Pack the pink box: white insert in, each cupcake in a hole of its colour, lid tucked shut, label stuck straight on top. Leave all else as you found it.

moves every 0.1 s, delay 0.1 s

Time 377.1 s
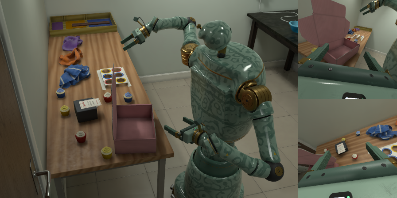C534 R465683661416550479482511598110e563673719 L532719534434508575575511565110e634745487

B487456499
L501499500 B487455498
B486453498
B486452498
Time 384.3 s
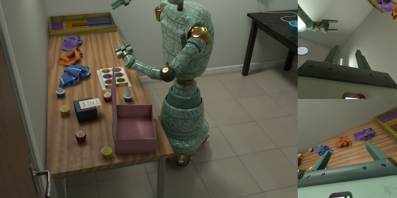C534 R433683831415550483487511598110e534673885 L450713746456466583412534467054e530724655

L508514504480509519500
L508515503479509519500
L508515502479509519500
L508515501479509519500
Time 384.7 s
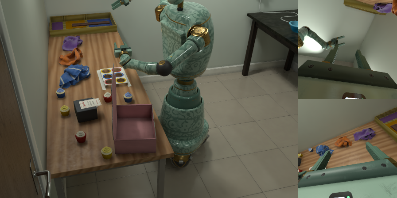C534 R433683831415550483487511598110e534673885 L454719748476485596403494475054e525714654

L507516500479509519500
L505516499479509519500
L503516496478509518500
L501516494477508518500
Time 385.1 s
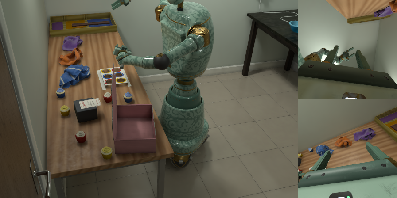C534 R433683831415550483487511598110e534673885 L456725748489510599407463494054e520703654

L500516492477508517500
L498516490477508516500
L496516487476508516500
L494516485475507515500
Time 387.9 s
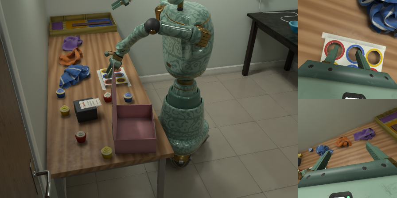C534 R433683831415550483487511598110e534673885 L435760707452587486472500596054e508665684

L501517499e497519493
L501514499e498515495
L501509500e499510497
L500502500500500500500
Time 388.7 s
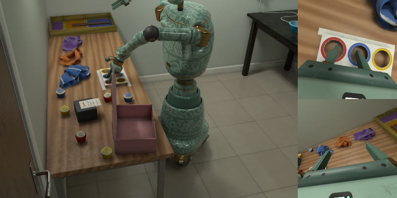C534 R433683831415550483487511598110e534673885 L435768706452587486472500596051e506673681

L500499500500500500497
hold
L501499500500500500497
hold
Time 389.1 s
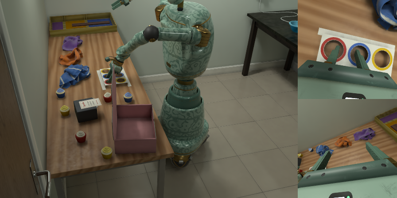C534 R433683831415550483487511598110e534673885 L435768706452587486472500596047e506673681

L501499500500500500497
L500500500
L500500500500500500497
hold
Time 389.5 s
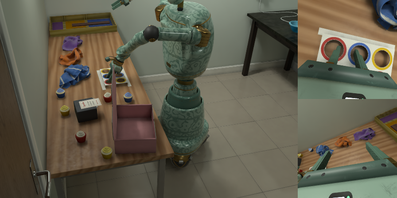C534 R433683831415550483487511598110e534673885 L435768706452587486472500596041e506673681

L501499500500500500497
hold
L500499500500500500497
L500500500
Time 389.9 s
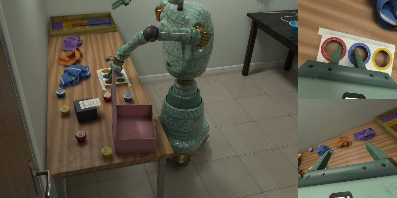C534 R433683831415550483487511598110e534673885 L435768706452587486472500596035e506673681

L500500500500500500497
hold
L501499500500500500497
hold
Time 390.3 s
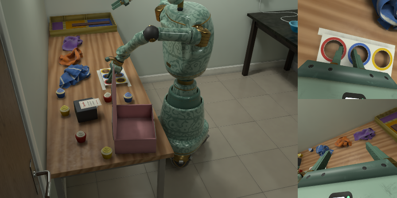C534 R433683831415550483487511598110e534673885 L435768706452587486472500596029e506673681

L500500500500500500497
L500500500
L500500500500500500497
hold
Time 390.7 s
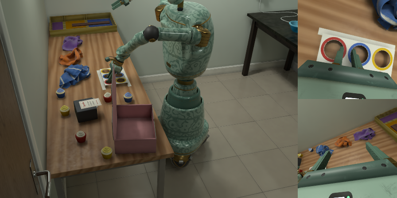C534 R433683831415550483487511598110e534673885 L435768706452587486472500596023e506673681

hold
L501499500500500500497
hold
L500499500500500501496
L500500500500500501509
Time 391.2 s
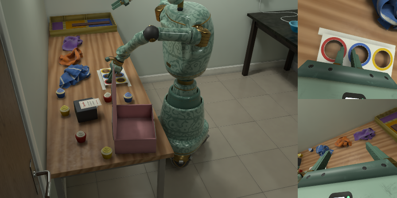C534 R433683831415550483487511598110e534673885 L435768706452587486472500596020e506673681

L500500500500500500500
hold
hold
hold
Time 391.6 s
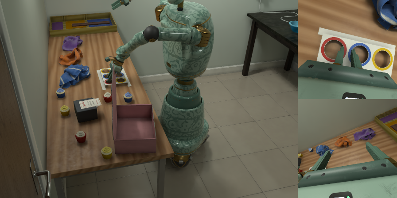C534 R433683831415550483487511598110e534673885 L435768706452587487472500596020e506673681

L500491500e502496496
L501481500e504493489
L501471499e507490483
L503466499e507485486
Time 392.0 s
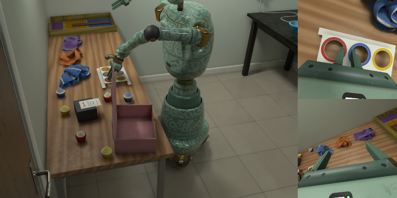C534 R433683831415550483487511598110e534673885 L435764707452587486472500596020e507672679

L507463497500502500500
L514465496500504500500
L525466492500508500500
L535469488500511499500
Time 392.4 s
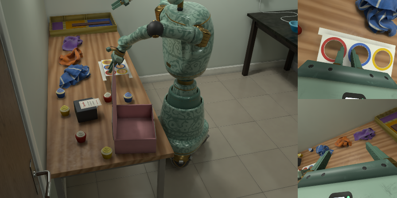C534 R433683831415550483487511598110e534673885 L439748705451586488476500597020e512663673

L544472485500513499500
L548475484500514499500
L545478485500513499500
L539483487500511499500e535481474
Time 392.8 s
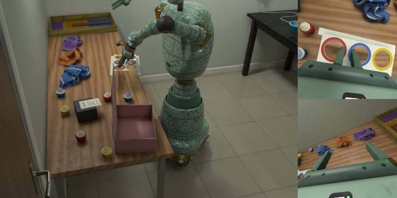C534 R433683831415550483487511598110e534673885 L457737699450586497495500600020e525651659

L529488490500509499500
L520491494500506499500
L510496497
hold
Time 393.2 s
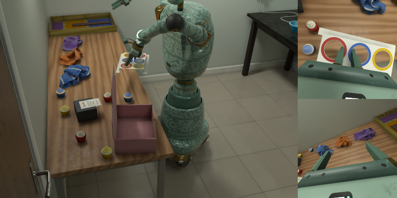C534 R433683831415550483487511598110e534673885 L468731696450587503506500600020e537645650

L501501499500500500500
hold
hold
hold
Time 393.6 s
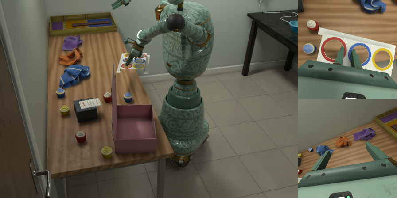C534 R433683831415550483487511598110e534673885 L468732696450587503506500600020e538645650

L500499501 B502501503
B505504508
B509506514
B513509520
B516512526
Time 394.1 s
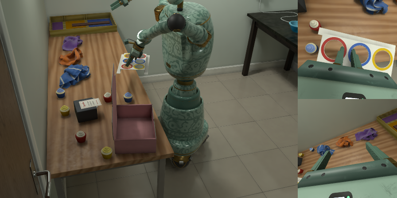C534 R432683828415550481485512598110e530673882 L469731693450587502504500600020e539645647

B519514532
B522516537
B525518540
B527521544
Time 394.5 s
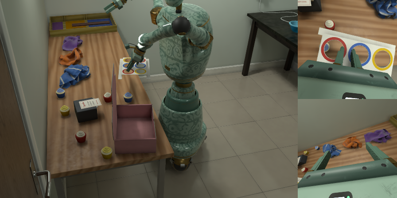C534 R422683805417550474476511596110e516673869 L471731675450587497495500600020e545645636

B529522548
L501500499 B530523550
B531523551
B531524553
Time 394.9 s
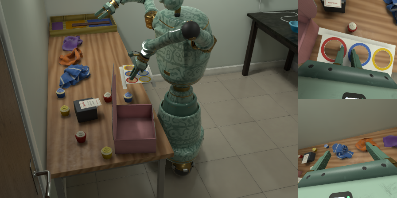C534 R411683771422550463463511592110e496673847 L478732648451587491481500598020e556645620

B532525554
B532525553
B531523551
B530523550
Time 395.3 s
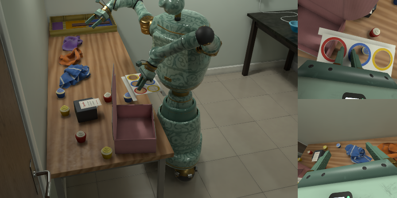C534 R405683731428550451450511586110e477673820 L490732620453587484467500594020e571645604

B528521547
B527520544
B525518540
B522516535
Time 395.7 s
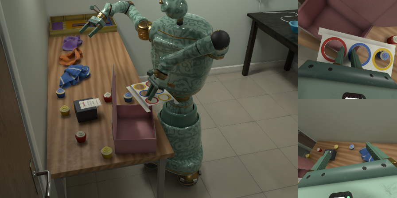C534 R405683695436550442438511578110e464673792 L504732596456587477454500589020e587645592

B519514531
B515512526
B512509520
B509506514
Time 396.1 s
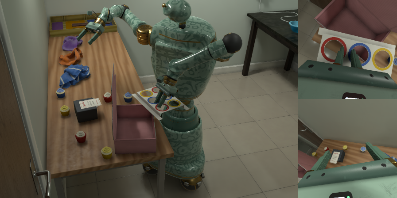C534 R408683670441550436431511572110e458673773 L515732581458587473446500584020e598645585

B505503508
hold
hold
hold
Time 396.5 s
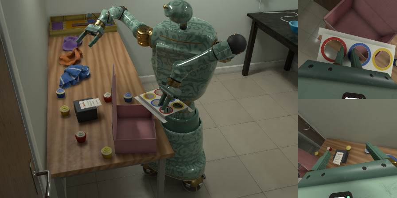C534 R409683663443550435429511570110e456673767 L519732577459587472444500583020e602645583

hold
hold
L492498497498503501500
L481495492497507503500
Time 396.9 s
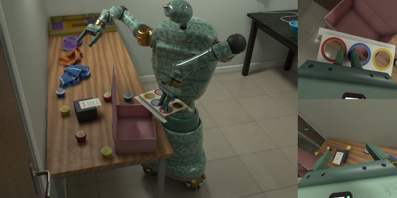C534 R409683663443550435429511570110e456673767 L519732578459587472444500583020e602645583

L467493486495512504500
L456491481492515506500
L446488478490519508500e476512497
L441486476489521509500e473516497
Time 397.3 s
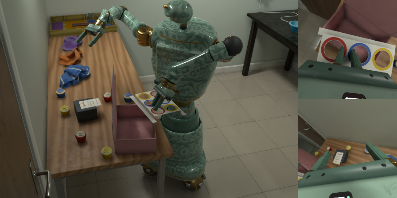C534 R409683664443550435429511570110e456673767 L509730573452584473454503589020e596648582

L444487477490520509500e475518497
L452489480491518508500
L463490484493513506500
L476493489495509504500
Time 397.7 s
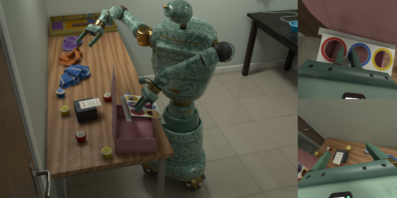C534 R409683663443550435429511570110e456673767 L484725563435573479482513598020e586655581

L488496495
hold
L500499500500500501500
hold
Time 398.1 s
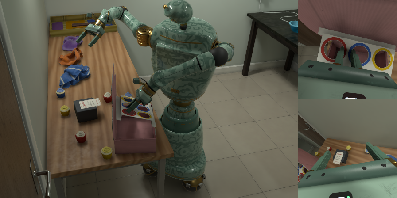C534 R409683663443550435429511570110e456673767 L477723560431570481490517598020e583659580

hold
L501509503
L502518504
L502525506
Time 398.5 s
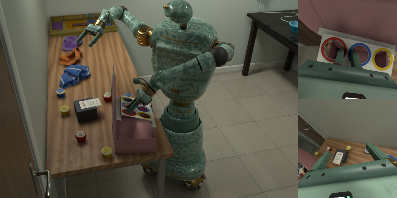C534 R409683664443550435429511570110e456673767 L477724560430569481490517598020e583660580

L502527505500500499500
L502528505500500498500
L501527504500500497500
L500524503500500496500
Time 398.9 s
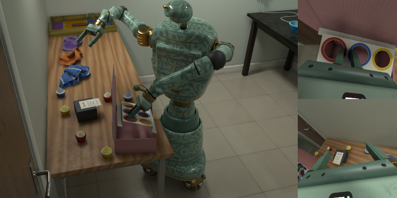C534 R409683663443550435429511570110e456673767 L478735562431570481490517598020e580664579

L499522502500500495500e491514500
L499520502500499494500
L498520501501499494500
L498520501501500494500
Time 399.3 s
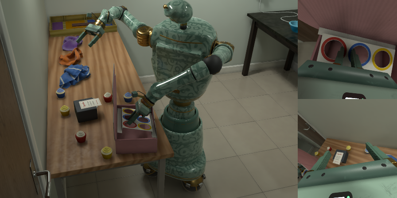C534 R409683663443550435429511570110e456673767 L478745563436575481491517598020e576669579

L498520500502501494500
L499518500502500495500
L499514500503500496500
L499513500504500497500
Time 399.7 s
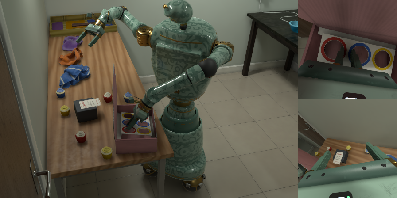C534 R409683663443550435429511570110e456673767 L477753563442580483492515599020e572675580

L499513499505500497500
L500513499505500497500
L500513499505500497500
L499513499504500498500
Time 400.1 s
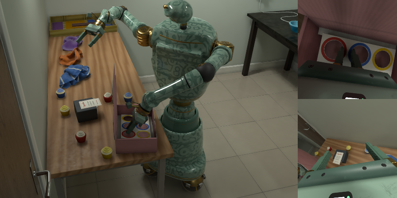C534 R409683663443550435429511570110e456673767 L476759563446584489493509599020e570681580

L499513498504501498500
L499513498505501498500
L500512499504500498500
L500507500502500499500
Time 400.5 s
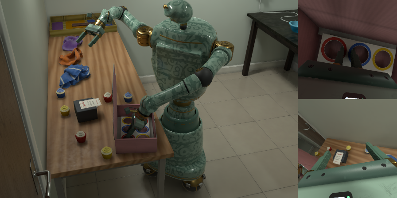C534 R409683664443550435429511570110e456673767 L476765562449586495494502600020e568689581

L500503500501500499526
hold
hold
hold
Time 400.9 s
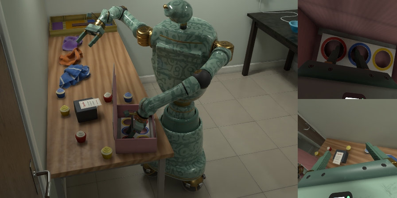C534 R409683664443550435429511570110e456673767 L476767562451587498494500600046e567691582

hold
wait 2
L500490500
L500479500
L501470500
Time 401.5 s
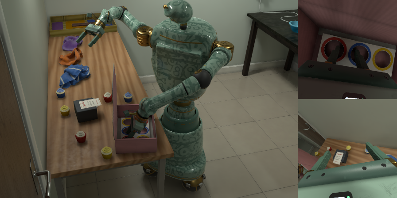C534 R409683663443550435429511570110e456673767 L476766562451587497494500600046e567690582

L502466501
L503457501500499500500
L508449501500497500527
L525450501500491501500
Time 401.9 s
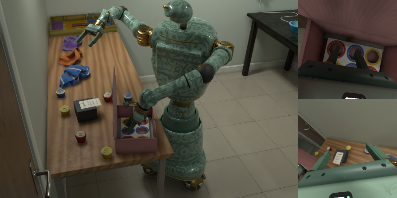C534 R409683663443550435429511570110e456673767 L476754562451587497494500600046e570680580

L542458502500486500500e538446496
L553465502500482500500e543447500
L556467503501480500500e545449506
L558469503501479500500
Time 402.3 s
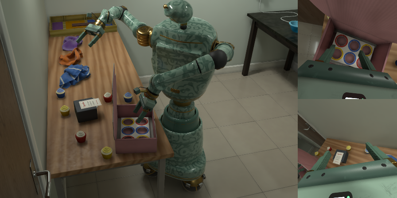C534 R409683663443550435429511570110e456673768 L491733562451586487476501597073e584660579

L558470503501480500500
L558470503501480499500e550473511
L558470503501480499500e553486508
L558470502500480499500e555494508
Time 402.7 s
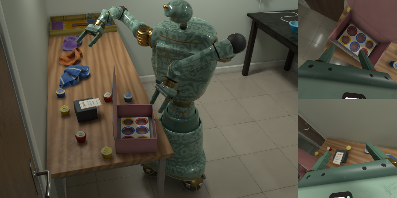C534 R409683664443550435429511570110e456673767 L514720564456586474449500586073e604643584

L559470502500479500500e555499510
L558470503500479500500e554504511
L558471503501480499500e551509511
L553473503501482499500e544512511
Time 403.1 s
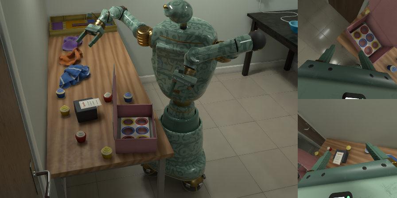C534 R409683663443550435429511570110e456673767 L538708565465586463427499568073e628643588

L546477502501484499500e535511511
L534484502500488499500e524510508
L523489501500492499500e516509504
L512494500501495499500e507505501
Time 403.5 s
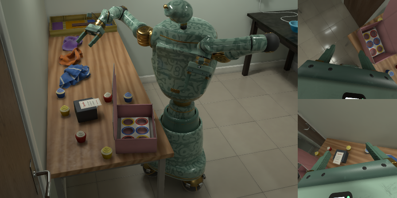C534 R409683663443550435429511570110e456673767 L555699566473586457414499551073e644647593

L505498500501498499500e501503499
Le499501499
hold
hold
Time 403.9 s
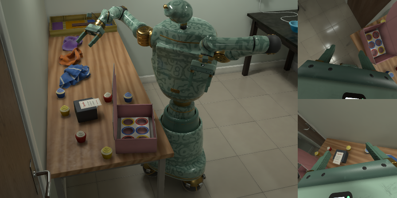C534 R409683663443550435429511570110e456673767 L560697567476586456412499547073e645649593

R499499500499500500500
R496497497498500500500
R492494494496501501500
R488490490493502501500
R484487487490502501500
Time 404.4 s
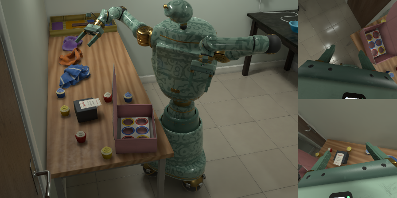C534 R407682662443548433430513570110e455673767 L560697567476586456412500547073e645649593

R481485484488502501500
R479483481486501502500e484505489
R477480477484501502500e482504487
R476479474483500502500e479506483
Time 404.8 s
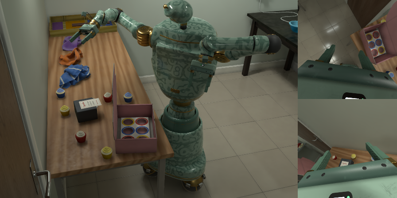C534 R400676656440536428431523569110e448675763 L560697567476586456412500547073e645649593

R476479471482499502500e477509480
R477480467481498503500e476510478
R479481464481496503500e475509473
R483483460482493503500e475509470
